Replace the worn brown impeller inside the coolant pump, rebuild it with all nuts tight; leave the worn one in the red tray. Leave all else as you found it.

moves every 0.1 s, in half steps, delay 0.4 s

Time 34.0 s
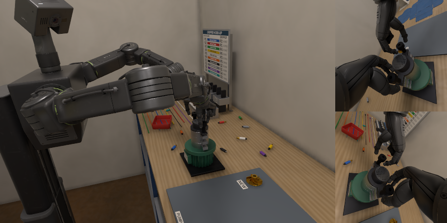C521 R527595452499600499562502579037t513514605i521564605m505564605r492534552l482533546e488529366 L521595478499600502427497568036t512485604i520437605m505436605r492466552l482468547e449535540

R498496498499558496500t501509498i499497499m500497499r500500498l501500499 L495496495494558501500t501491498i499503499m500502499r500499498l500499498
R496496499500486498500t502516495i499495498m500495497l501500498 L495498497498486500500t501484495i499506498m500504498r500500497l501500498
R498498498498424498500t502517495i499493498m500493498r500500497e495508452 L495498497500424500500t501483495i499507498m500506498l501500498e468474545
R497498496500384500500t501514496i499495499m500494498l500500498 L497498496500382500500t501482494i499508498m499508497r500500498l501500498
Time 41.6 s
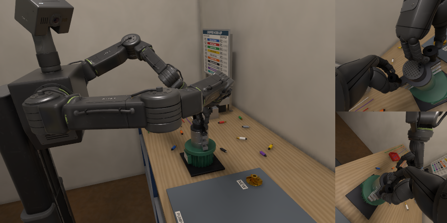C521 R528594452500600499469501595024t517520605i520557605m506557605r492533550l482533545e492547375 L521594477500600499403500477025t511479605i520441605m505441605r492466550l482466545e454522527

R494498501504630499500r500500502l500501503e495444525 L505496503497630496500r500500503
R496498503502636500500t498504500i500498500m500498500r500500504l500500504 L500498502498636498500t501497500i500502500m500502500r500500503l501501503
R500496502502644498500t499508500i500493500m500492500 L498500500496644499500t501491500i500507500m500508500
R502496502501640496500t500509500i500491500m500491500 L497498496494642501500t500493500m500507500
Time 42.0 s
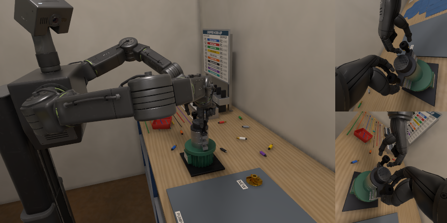C521 R527594452499600498549502587036t514515605i520564605m506563605r492533551l482533546e488532365 L521594477499600501418498557036t512486604i520437605m505436605r492466552l482467547e449529538

R500496500501604496500t500506499i499496500m500498500 L495498497494604501500t500495499i499502500m500502499
R500496498499552496500t501511497i499496498m499497498r500501498l501501498 L495498495494552501500t501489497i499504499m500504498r499500498l500500498
R498496498498480498500t502518494i499494498m499495497r500500497e498498492 L495498497498478500500t501483495i499507498m500506497e491494514
R498498498498420498500m499494497 L495498497500418500500i499507498r500500497
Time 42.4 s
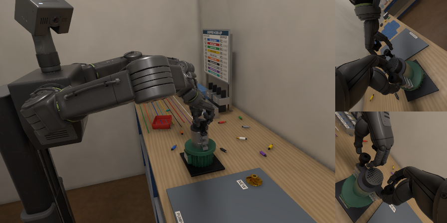C521 R527595452498600500593502538027t513520605i520560606m506559605r492533555l482533550e488528370 L521594478500600503471498596027t513481604i520441605m505441605r492466555l483467550e452542538

R497496496500380500500t502517495i499493499m500493498r500500498l500500498 L495498497502380500500t501484496i499507499m500505499l501500498e452448558
R499496496500366500500t500516495r500500498 L497498496500366500500t503484496m500506499r500500498
R501496496502364500500i499494498m501492498r500500498l500500498 L497496496498366498500r500500498l501500498e471404516
R502496498504368499500r500500498l500500498 L495498497496370499500i499507498r500500498l500500498e485410495
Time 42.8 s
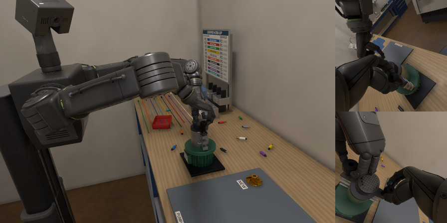C521 R527594452499600500599501516021t513523604i520555604m505557604r492534553l482534548e489527378 L521594478500600500494500600021t512477604i520443605m505444604r491466554l482467548e456547532

R504496499504368499500r500500498 L496498499496370499500e500432480
R504496499504364499500 L496498499498364498500r500500498l500499498
R502496500504358501500t498516495r500501498l500501498 L498498498500358498500
R500496502507352503500 L500498498501354496500t505486496m500509497r500499498e550476423
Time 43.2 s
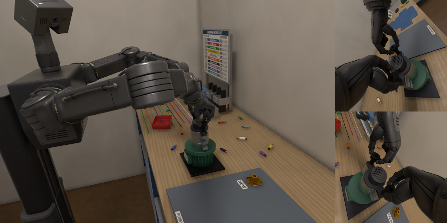C521 R526594452499600498556502583020t513524604i520554605m505557605r492534550l482534546e488532365 L521594478499600502422498563020t512477604i520444605m505444605r492466551l483467546e449532540

R500496502507376503500t497509498i499497499m500497499r500500499l500500499 L500498500503380495500t502493498i499505499m500505498r500499500
Rt499500500i500499500m500499500r500499501l500499501 L500498500504426497500t499500500i500501500m500501500r500500501l500501501
R499496504504492501500t499499500i500501500m500501500 L500498500502492500500t499501500i500499500m500499500e506494487
R498498502502560502500t498498500i500501500m500502500e493484454 L498500500502560500500t500501500i500498500m500498500e480502531
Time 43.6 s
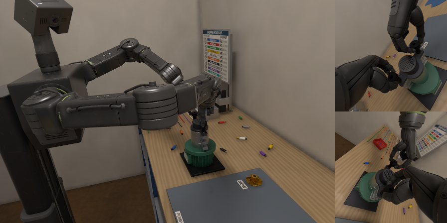C521 R527594451500600497493503600020t516523604i520555605m505556605r492534548l482534544e490541367 L521594478498600499400498501020t511475604i520442605m505442605r492466549l482467544e450527536

R498498502500608500500t498499500i500502500m500503500 L496500501500608500500t501501500i500497500m500497500
R496498501500632500500t498498500i500502500m500503500 L496498501500634500500t501502500i500497500m500497500
R494496501502638500500t498494500i499506500m500505500r500500503l500500501e478412451 L496496501500640498500t501507500i500495500m500495500r500500502l500500501
R492496502504634499500t497495500i499506500l501499502 L498496502497636496500m500497500
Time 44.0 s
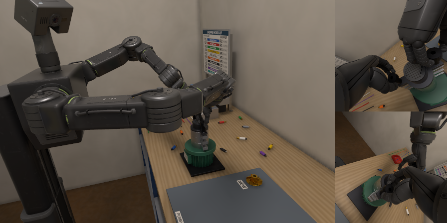C521 R527594452500600499458501591024t518521605i520557605m505557605r492533549l482533544e492547377 L521594478500600499406499466024t510478604i520442605m505442605r492466550l482467545e455525527

R492496502506632499500i500504500m500503500l501499504e489424508 L502496502497632494500l500500503e494584530
R494496501504634499500r500500502e498454531 L502496502497634496500t501502500r500500502l500500503
R498496502504640499500t499506500i500496501m500497501r499501504l500500503 L502498502496640499500t501495500i500504500m500503500r500500504l500500504
R502496502502644498500t499509500i500491501m500491501 L500498500496646501500t501489500i500510500m500509500
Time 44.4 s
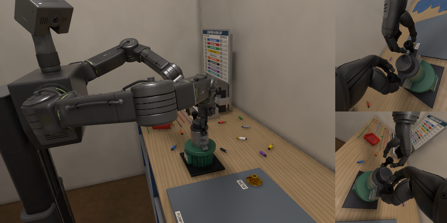C521 R528594452500600497528502596032t515517605i520561605m505562605r492533551l482533545e489539366 L520595477498600501407497536033t511483604i520437605m505437605r492466551l482467545e450527536

R502496502501634496500t500503500i500499500m500499500e512488589 L497498496494634501500t501498500i500501500m500501500
R500496500499594496500t500509498i500496498m500496498r500500499 L495498495494594499500t501493499i499503499m500503499r499500500l500499500
Rt501515496i499494498m500493497r500500497l500500498 Lt501488496i499505498m500505498r500500498l501500498
Rt502520494i499491498m500491497l501500498 L493498497498518500500t501482495i499509498m500509498l501500498
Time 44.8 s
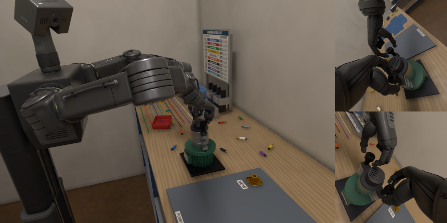C521 R527594452498600500591502542028t513520605i520560606m505560606r492534555l482532549e489528371 L521594478499600503467497594028t513481604i520440605m505440605r492466555l482468550e452544537

Rr500500498l501500498 Lr500500497l501500498
Rr500500498l501500498 Ll500500498
R499498496500500500500m499492498r500500498 Lr500500498l500500498
R500498498500468500500r500500498l500500498 L497498496502466500500t502483495r500500498l500500498
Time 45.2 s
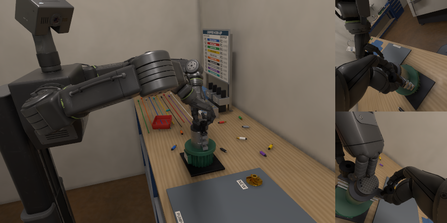C521 R527594452500600501600500504022t511522604i520556604m506557604r491534553l482533549e489527379 L521594478500600500506500600022t513478604i520443604m505444604r492466554l482467549e457548531

R500498498500422500500r500500498l500500498e495508444 L497498496502422500500r500500498
R497498496500382500500 L498498498502382500500r500500498l500499498
R497498496500362502500r500501498l500501498 L498498498500362500500e450430555
R499498496502360500500 L498498498496360499500
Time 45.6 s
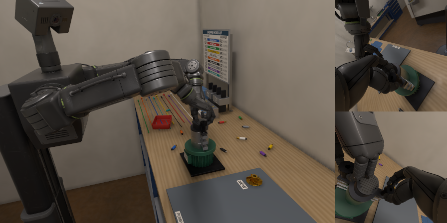C521 R527594452500600500600500506021t512522604i520555604m505557605r492534551l483533546e490527379 L521594478500600500504500600021t513478604i520444604m505444604r492467551l482467546e457548531

R502498498504364499500 L495498497496364499500r500499499l500499499
R502498500504366499500 L493498497496366499500
R502498502504362499500t500516495m501491497r500501499l500501499 L495498497498362498500
R500498502504356501500 L498498498500358498500m500507497r499499499l500499499e534460442
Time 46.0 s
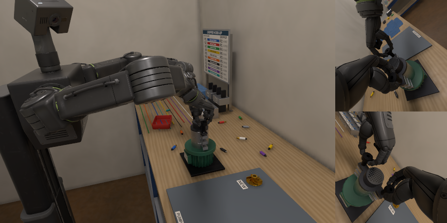C521 R527594452498600498573502568020t513523604i520555605m504557605r492534549l482533544e488529367 L521594478499600503438498579021t513477604i520444604m505444604r492467549l482466544e450539540

R500498502505352503500 L500498500499354496500t505486496m500509497
R498496502507372503500t498510498i499497500m500496499e519550594 L500496500501374496500t503492498i499504499m500505498e548484423
R496496503507418503500t499501500i500499500m499500500 L500498500502418498500t499499500i500501500m500501500r501501501l500501501
R496498503504482501500t499499500i500501500m499501500 L500498500502482500500t499501500i500499500m500499500
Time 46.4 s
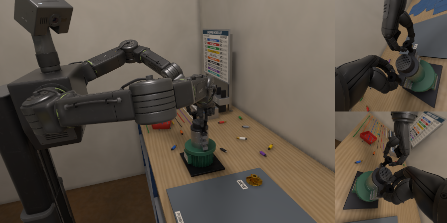C521 R527594451500600497506503600020t515523604i520555605m505556605r492535548l482534543e490541366 L521594478498600500401498514020t511476604i520443605m505442605r492465548l482465543e450527536

R496498503500552500500t499499500m500502500 L498498500500552500500i500498500m500498500
R496498501498604500500t499499500i500502500m500503500e486464427 L496498501500604500500t500501499i500497500m500497500e465514558
R494498501500632500500t499498500i500502500m500503500 L494498501500632500500i500497500m500497500
R494498501502638500500t499494499i500506500m500505500r500498502l500499503 L494498501500640500500t500506500i500495500m500496500r500500502l500500501
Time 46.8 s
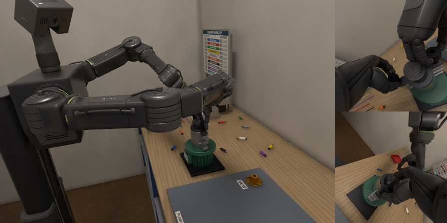C521 R527594452500600500454500589023t516521605i520556605m504557605r492535548l482535543e492547376 L521594478500600500407500463023t511478604i520443605m505442605r492466548l482466544e455525527

R494496501504636499500t498494499r500497503e480402482 L498496502498636498500t501507500r499500503l501501503
R494496501504632499500t498496500m501503500r500499505l500499505e487422507 L502496502497632496500t501505501r499501503l500501502e494582532
R494496501504634499500m501502500 L504496501495634497500t501502501m500499501r500500502
R498498502504638497500t499504500i499497500m500497500r500501505l501499504 L502498500496640499500t501496501i500503501m500503501r500500504l500501504
